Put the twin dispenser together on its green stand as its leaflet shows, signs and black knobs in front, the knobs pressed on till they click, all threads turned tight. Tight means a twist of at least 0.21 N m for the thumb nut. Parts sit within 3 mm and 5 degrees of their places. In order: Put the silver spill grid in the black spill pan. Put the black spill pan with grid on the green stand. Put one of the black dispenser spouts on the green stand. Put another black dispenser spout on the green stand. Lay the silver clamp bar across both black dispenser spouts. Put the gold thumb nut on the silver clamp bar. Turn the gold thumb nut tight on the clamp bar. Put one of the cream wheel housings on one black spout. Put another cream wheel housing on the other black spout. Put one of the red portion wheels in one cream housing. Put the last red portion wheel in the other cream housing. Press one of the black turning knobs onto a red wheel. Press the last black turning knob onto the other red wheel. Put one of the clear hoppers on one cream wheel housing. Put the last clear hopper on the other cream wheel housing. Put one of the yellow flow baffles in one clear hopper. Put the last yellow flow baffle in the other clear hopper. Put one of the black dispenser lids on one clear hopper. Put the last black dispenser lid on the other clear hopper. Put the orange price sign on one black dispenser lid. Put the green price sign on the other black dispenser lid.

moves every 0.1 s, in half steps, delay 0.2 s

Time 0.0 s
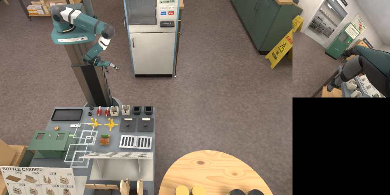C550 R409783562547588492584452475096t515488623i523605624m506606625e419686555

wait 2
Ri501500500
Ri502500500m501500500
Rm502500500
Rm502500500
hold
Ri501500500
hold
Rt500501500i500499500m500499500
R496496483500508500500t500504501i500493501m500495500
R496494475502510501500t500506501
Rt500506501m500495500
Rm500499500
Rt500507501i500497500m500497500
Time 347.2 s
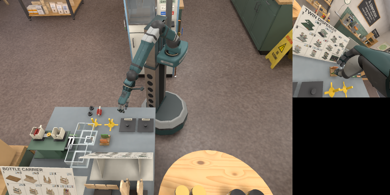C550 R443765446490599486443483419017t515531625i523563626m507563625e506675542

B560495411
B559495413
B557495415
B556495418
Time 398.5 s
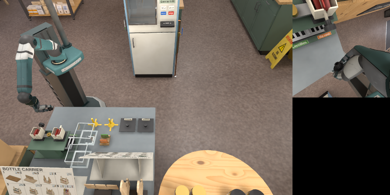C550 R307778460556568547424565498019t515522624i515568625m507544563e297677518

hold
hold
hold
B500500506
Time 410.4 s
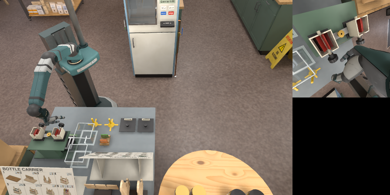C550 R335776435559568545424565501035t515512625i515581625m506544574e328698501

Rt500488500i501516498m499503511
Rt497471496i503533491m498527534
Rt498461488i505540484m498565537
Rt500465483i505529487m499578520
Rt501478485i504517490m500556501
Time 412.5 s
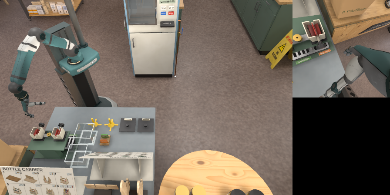C550 R290772454554581523427559465096t516477617i521617615m504620615e311670527

R397488526479488518500
R397488526480488520500
R397488526482488521500
R397488526483488525500
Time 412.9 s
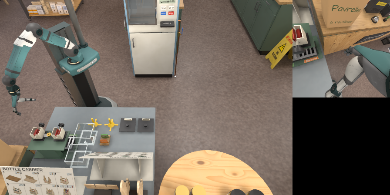C550 R269769459542590514425543450096t515472614i521621614m504622615e306666534

R397488526485486526500
R397488526486486528500
R397488526488488529500
R398490528489488530500
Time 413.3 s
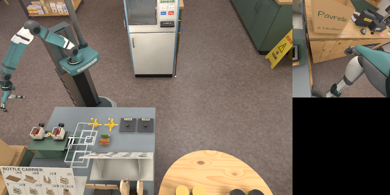C550 R247767463525597506424523439096t515472614i521622614m504622615e302665540

R398490528494488532500
R421492521496490526500
R457496513498494514500
hold
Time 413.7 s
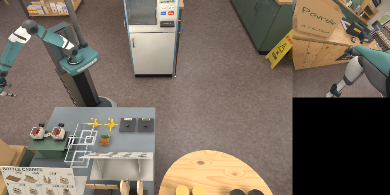C550 R226765468504600501427504432096t515472614i521622614m504622615e297666543

hold
hold
hold
hold
B500500506
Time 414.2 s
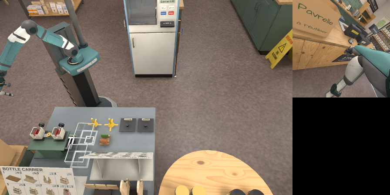C550 R223765469500600501428501430096t515472614i521622614m504622615e295666543

B500500517
B499500531
R501500498 B499500543
R501500498 B498500554
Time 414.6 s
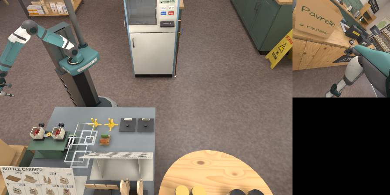C550 R226765466500600501430501428096t515472614i521622614m504622615e296666543

B498500563
R501500498 B498500571
B498500577
R503500500 B498500580
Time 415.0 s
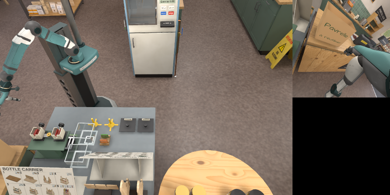C550 R243765455500600501440501420096t515472614i521622614m504622615e302666540

B498500581
B498500581
B498500579
B498500573
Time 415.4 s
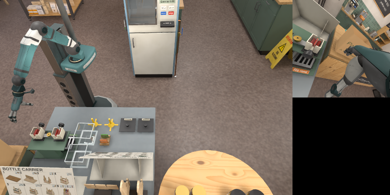C550 R274765442500600501460501408096t515472614i521622614m504622615e313666538

B498500566
B498500557
B499500547
R500500500 B499500536
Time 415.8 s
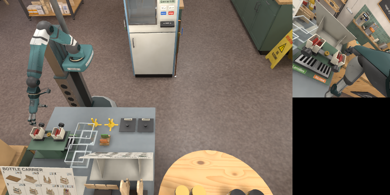C550 R309765436500600501483501402096t515472614i521622614m504622615e323666538

R498500499 B499500524
B500500511
R497500500 B507500502
B519500499
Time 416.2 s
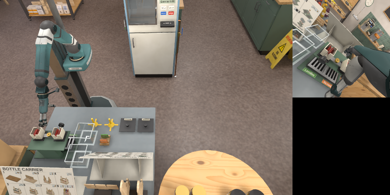C550 R323765435500600501492501400096t515472614i521622614m504622615e328666539

B534500499
B547500499
B556500499
B562500500
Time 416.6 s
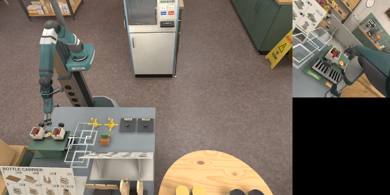C550 R332765436500600501492501400096t515472614i521622614m504622615e335666539

B563500501
B559500501
B551500501
B541500500
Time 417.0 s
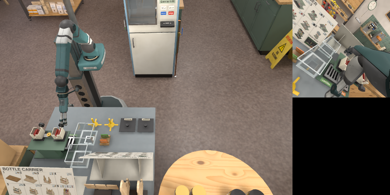C550 R358765436500600501492501400096t515472614i521622614m504622615e359666539

B527500500
B512500500
hold
hold
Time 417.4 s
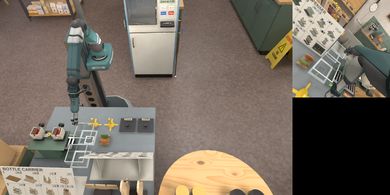C550 R373765436499600501492501400096t515472614i521622614m504622615e377666539

hold
hold
hold
hold
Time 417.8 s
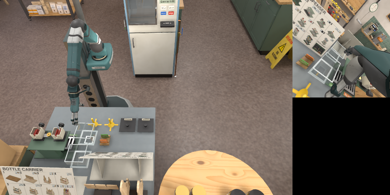C550 R373765436500600501492501400096t515472614i521622614m504622615e377666539

R502528486
R505558470
R503576460
R503574460
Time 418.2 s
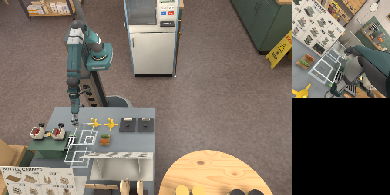C550 R373768434500600501492501400096t515471614i521622614m504622615e377667538

R505572464497500500500
R505568467
R504544477
hold
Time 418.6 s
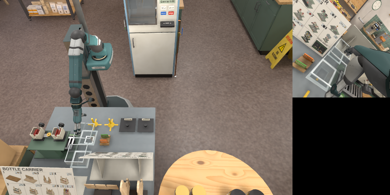C550 R374783426500600500493500400096t515471614i521622614m504622615e377677527

R500498500
hold
R500500500500500500500
hold
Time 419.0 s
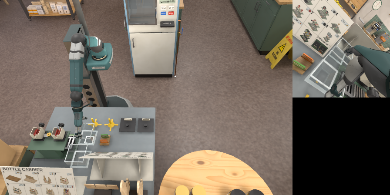C550 R374787424500600500493500400096t515471614i521622614m504622615e377681523

hold
hold
hold
R497526500
R497548500
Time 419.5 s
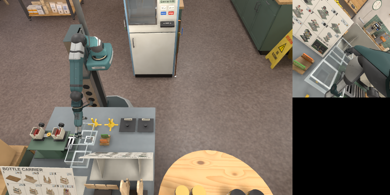C550 R374787424500600500493500400096t515471614i521622614m504622615e377681523

R497550500
R498534499
R499516502
hold
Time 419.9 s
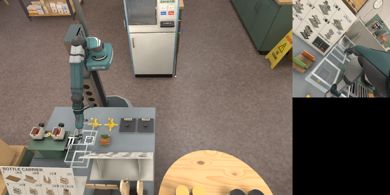C550 R374794424500600500493500400096t515471614i521622614m504622615e377685520

R500500500
Rt500504502i500496503m500494504
Rt500505503
Ri500495504m500494504
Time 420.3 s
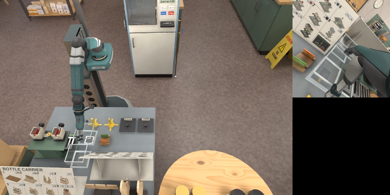C550 R373797424500600500493500400096t515472614i521622614m504622615e376686519

Ri500495503m500495503
Ri500495503m500495503
Rt500502501i500499501m500495503
Rt500503502i500501500m500495503
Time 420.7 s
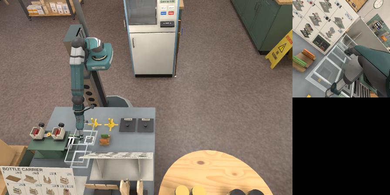C550 R373797424500600500493500400096t515477617i521616618m504615621e376686519

Rt500504502m500501499
Rt500502500i500496501m500498500
Rt500508503i500492503m500495501
Rt500514504i500488504m500491502
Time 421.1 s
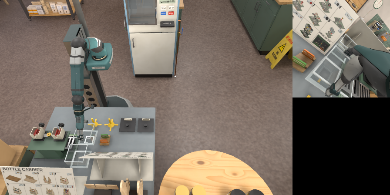C550 R373797424500600500493500400096t515479618i521615619m504614622e376686519

Rt500517505i500488504m500491502
Rm500491502
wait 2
R500472500
R502448501
R500452500
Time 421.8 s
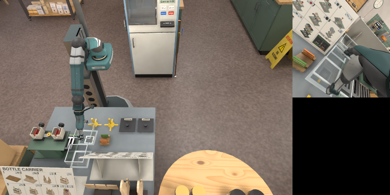C550 R373796424500600500493500400096t515482619i521613619m504612622e376686519

R502478501
hold
hold
R499496502
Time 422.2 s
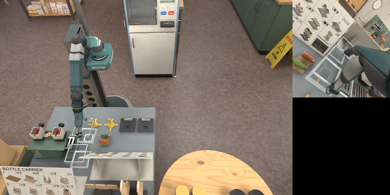C550 R374789424500600500493500400096t516482619i521613619m504612622e377682522

hold
hold
Rt499513504m500490502
R503492500
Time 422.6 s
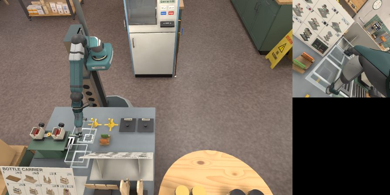C550 R374789424500600500493500400096t516482619i521613619m504612622e377682522

R517462493500496500500
R534428485500494500500
R543410482500492500500
R544408483500492500500
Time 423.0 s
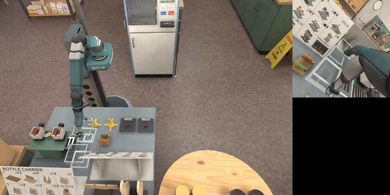C550 R376784423500600500494500400096t516481619i521612620m504612623e377681523

R543406482500492500500
R543408482500494500500
R544408483500494500500
R546408481500492500500
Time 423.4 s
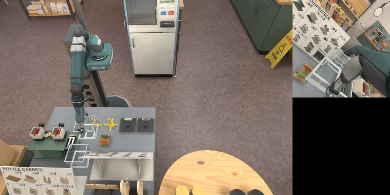C550 R385766419500600500500500400096t516481619i521612620m504612623e381676528

R546408481500492500500
R544408483500494500500
R544408483500494500500
R541414483500494500500
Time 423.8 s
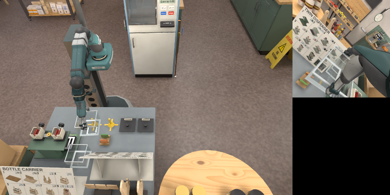C550 R394747416500600501505501400096t516481619i521612620m504612623e384674530

R528446490
R511478496
hold
hold
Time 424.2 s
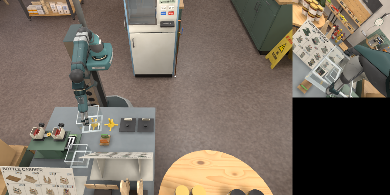C550 R400733413500600501508501400096t516481619i521612620m504612623e386675529

hold
B494500499
B484500496
Rt498514504m500490502 B472500494
